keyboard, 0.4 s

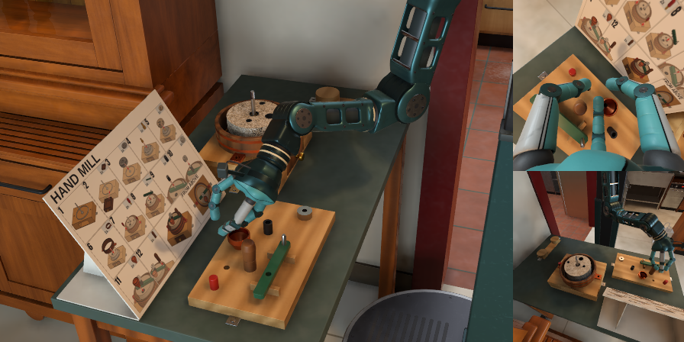R -111 848 1048, -60 79 -5, 3 9 100, 27, tips 0 -22 152, 19 11 152, -19 11 152. Base. Camera 1785, -3 57 82, 100 6 0

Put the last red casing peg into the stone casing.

> a4 f17 s46 i9 q5 l2 x1
